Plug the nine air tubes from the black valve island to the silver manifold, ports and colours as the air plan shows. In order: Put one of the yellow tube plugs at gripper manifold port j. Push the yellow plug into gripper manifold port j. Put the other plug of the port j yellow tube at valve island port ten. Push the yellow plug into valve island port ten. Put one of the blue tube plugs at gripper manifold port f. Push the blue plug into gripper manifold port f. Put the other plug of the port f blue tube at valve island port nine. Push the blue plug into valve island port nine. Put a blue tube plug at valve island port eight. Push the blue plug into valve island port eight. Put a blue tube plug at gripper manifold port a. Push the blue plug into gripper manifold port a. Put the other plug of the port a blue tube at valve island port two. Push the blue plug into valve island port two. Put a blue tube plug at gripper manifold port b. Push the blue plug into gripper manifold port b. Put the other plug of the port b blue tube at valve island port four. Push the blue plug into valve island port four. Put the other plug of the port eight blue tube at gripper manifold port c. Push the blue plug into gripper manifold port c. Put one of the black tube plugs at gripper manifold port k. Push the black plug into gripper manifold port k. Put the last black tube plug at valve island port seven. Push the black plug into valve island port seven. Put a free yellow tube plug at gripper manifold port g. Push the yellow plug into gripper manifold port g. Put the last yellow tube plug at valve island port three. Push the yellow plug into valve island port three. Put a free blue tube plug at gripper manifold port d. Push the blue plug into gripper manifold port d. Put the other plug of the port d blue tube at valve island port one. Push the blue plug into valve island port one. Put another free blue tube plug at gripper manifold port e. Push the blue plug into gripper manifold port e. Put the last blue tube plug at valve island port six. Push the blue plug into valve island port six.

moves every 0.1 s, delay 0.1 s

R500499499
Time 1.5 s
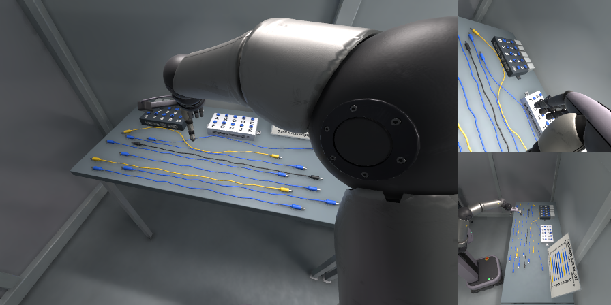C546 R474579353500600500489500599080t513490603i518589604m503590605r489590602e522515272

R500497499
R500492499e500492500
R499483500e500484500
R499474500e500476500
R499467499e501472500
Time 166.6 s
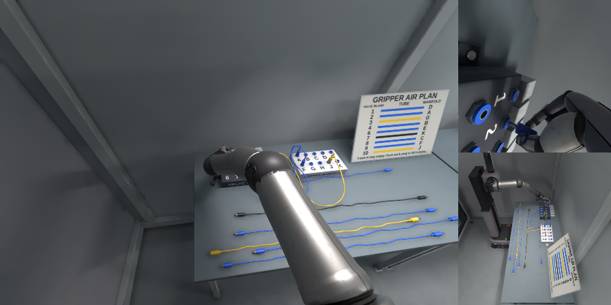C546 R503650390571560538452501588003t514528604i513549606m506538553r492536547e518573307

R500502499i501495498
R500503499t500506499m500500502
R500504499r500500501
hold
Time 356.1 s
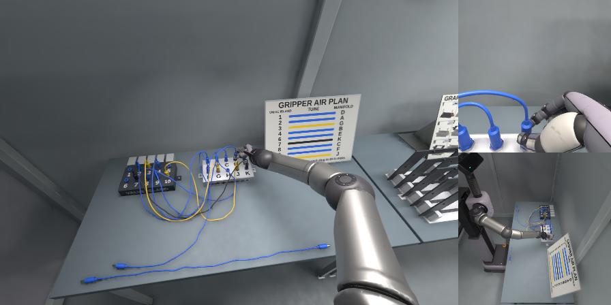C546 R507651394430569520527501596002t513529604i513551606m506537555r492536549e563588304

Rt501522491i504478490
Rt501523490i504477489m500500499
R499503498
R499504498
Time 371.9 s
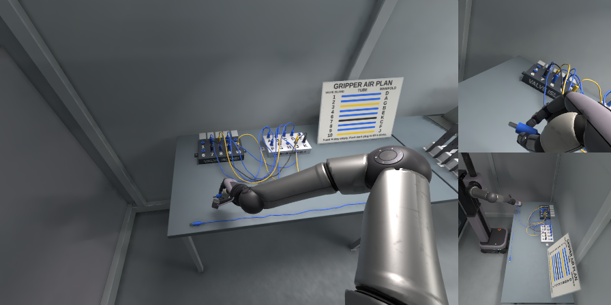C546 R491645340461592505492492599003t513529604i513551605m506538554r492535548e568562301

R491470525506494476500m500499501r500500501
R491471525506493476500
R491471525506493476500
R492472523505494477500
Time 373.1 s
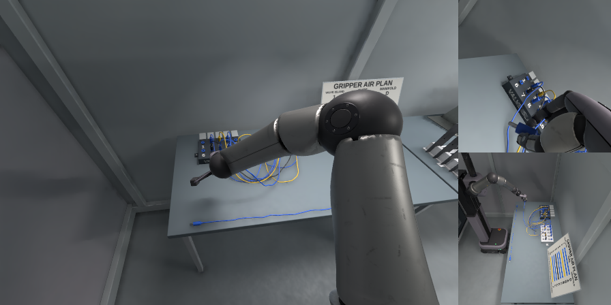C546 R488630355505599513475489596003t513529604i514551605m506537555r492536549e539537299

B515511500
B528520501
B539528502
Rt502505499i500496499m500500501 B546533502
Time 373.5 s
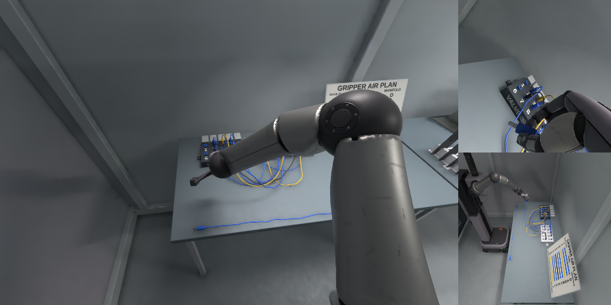C546 R487629355505599513475488596003t513529604i514551605m506537555r492536549e540538298

B550535501
B549534501
B544531501
B536526501
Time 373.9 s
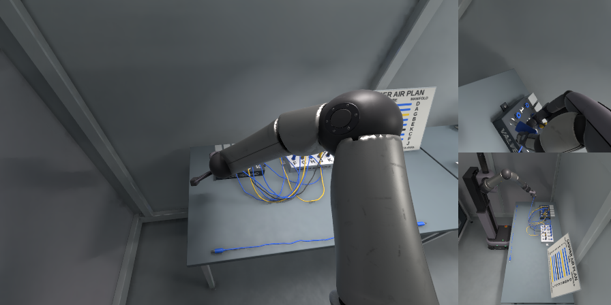C546 R488630354505599513475489596002t515529604i513552605m506537555r492536549e542537296

B525518501
Rt499504499i501494499 B512509501
hold
hold
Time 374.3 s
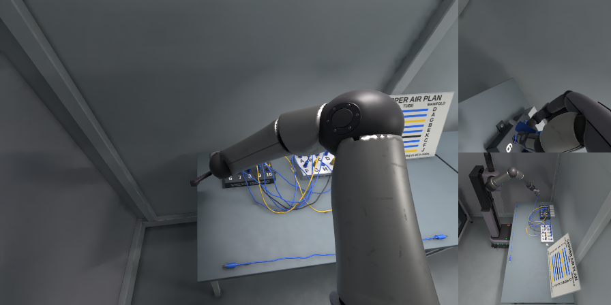C546 R489630354505599513475489596003t515529605i513551605m506537555r492536549e541537297

hold
Rt499506498
hold
hold
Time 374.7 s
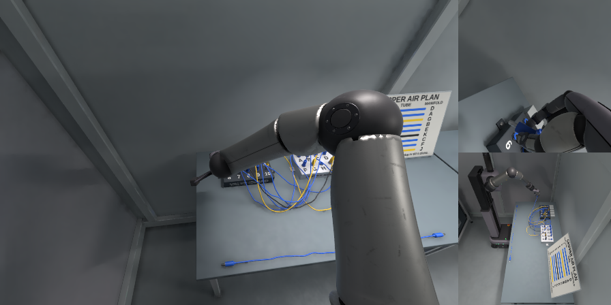C546 R488630355505599513475489596002t514529604i513551606m506537555r492536549e540537298

hold
hold
hold
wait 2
R502499512502498493500
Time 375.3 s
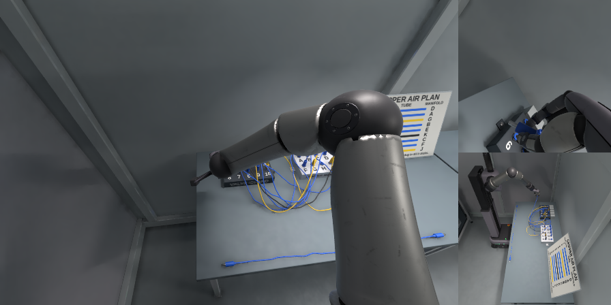C546 R488630355505599513475489596002t514529604i513551606m506537555r492536549e539537299

R505498525503496485500
R507498537505494478500
R507497542505494475500i501493498
R507497543506493475500
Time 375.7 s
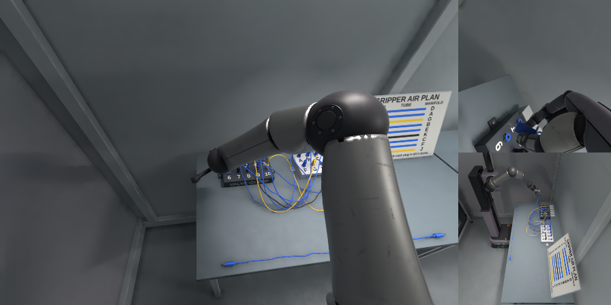C546 R490630362519597516470490595002t514529604i513551606m506537555r492536549e531538299

R508497543506493475500t500507498i501492497m500500499
R508499542506493474500t500508498i501491497r500500499
R508503540506493474500t500510497i501490496m500501498
R506510537506493475500t501511496i502489496r500501498
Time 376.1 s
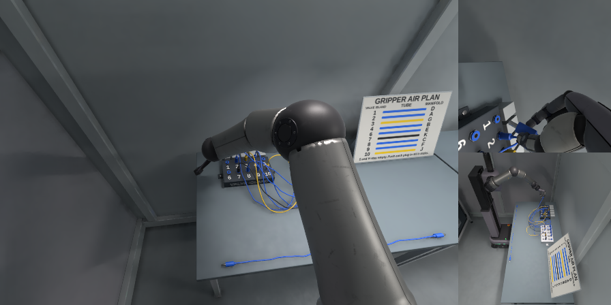C546 R493629374539589523462493592002t514529604i513551605m506537555r492536549e524542300

R505518534505494478500t500512496i502488496
R504528528504495483500m500500499
R502535522503496488500
R501537515503498492500
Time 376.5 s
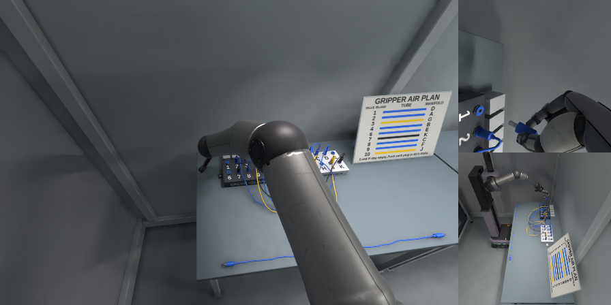C546 R496633385557576530455499589002t514529604i513550605m506538553r492536547e518554303

R499533509502498495500
R499522505
Rt500508497i501492497
Rt500505499i501495499
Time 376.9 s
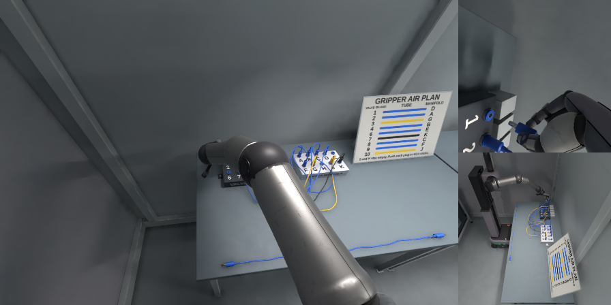C546 R496644390562571533453500588002t514529604i513550605m506538553r492536547e514566305

Rm500500501r500499501
Rm500500502r500499502
hold
hold
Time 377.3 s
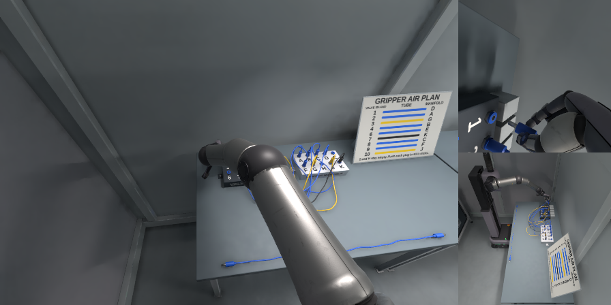C546 R496645390562571533453500588003t514529605i513551606m506538554r492536548e514567305

hold
R501499499
hold
hold
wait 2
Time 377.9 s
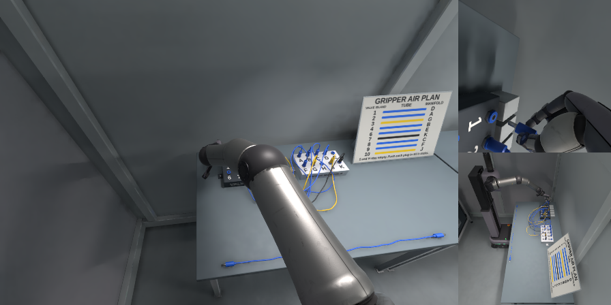C546 R496645390562571533453500588003t514529605i513551606m506538555r492536549e514567305

R498506497504500492500
R496513495506500486500e488525498
R495516494506500486500
R496513496
R498510498
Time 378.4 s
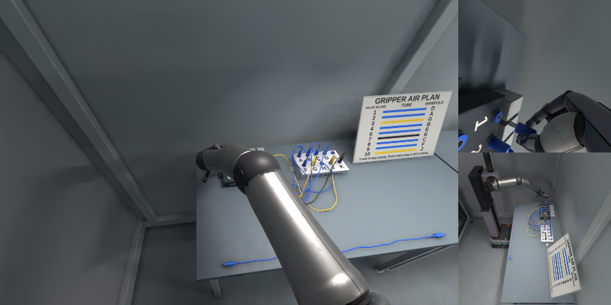C546 R496647389569563536453501588003t514529605i513551606m506538555r492536549e512572305

R499508499501500498500
R500507498
R500505499
R500504499
